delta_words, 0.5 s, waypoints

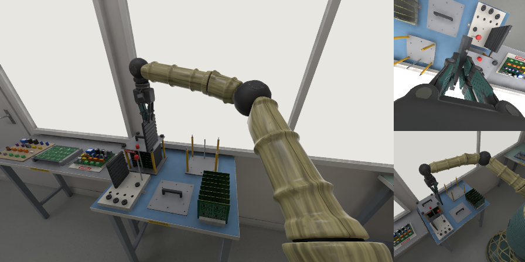R -246 297 683, 0 100 0, -98 0 18, 12. Base. Camera 1555, 0 48 88, 100 0 0

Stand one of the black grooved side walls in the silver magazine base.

R right 177 down 12 away 88 tipaway 0 close 12 B500500500
